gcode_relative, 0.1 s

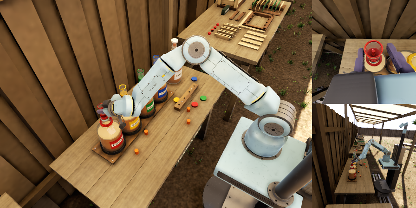R 722 299 326, 85 19 -50, 22 -97 1, 49. Base. Camera 146 667 1050, 39 -55 -74, -83 -56 -3

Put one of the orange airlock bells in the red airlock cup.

G4 P0
